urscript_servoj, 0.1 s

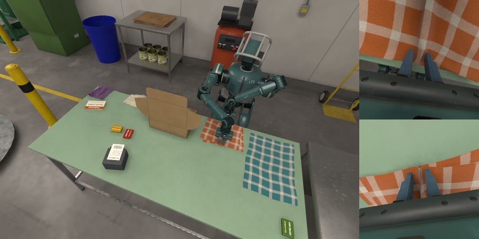R joints 94 7 -94 56 -85 88 -133, 576 -31 835, 3 0 -100, 4 -100 0, 24. L joints 130 -3 -126 103 116 -52 91, 398 -40 836, 21 2 -98, 4 -100 -1, 23. Torso joints 247. Base. Camera 1365 -72 1857, -64 -22 -74, -35 94 2
servoj([1.6467, 0.1203, -1.6474, 0.9824, -1.4915, 1.5323, -2.3229]) # right
rq_move(199) # right
servoj([2.2688, -0.0574, -2.1913, 1.8023, 2.0167, -0.9065, 1.5816]) # left
rq_move(201) # left
set_torso([0.247])
set_base([0.000, 0.000, 0.0000])

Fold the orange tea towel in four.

servoj([1.6411, 0.1148, -1.6542, 0.9780, -1.4971, 1.5295, -2.3308]) # right
rq_move(216) # right
servoj([2.2634, -0.0620, -2.1971, 1.8023, 2.0108, -0.8991, 1.5867]) # left
rq_move(217) # left
